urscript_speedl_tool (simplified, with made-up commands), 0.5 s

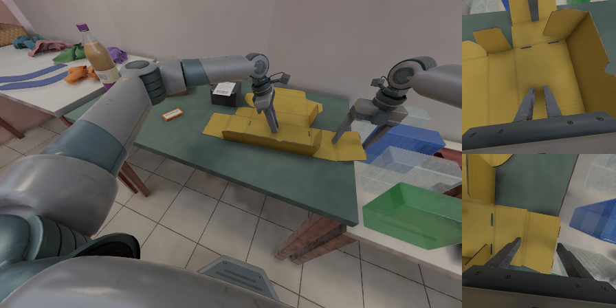R 448 439 430, -5 100 1, 96 5 -27, 96. L 185 446 529, 41 90 -12, -29 1 -96, 24. Base. Head 17 49. Camera 464, 0 76 65, 100 0 0

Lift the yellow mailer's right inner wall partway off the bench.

right: speedl(in_tool([-0.001, -0.032, -0.051, 0.00, 0.00, 0.01]), a=5)
right: rq_move(111)
left: speedl(in_tool([0.001, 0.000, 0.000, 0.00, 0.00, 0.00]), a=5)
left: rq_move(205)
set_base([0.000, 0.000, -0.002])
set_head([0.00, 0.00])
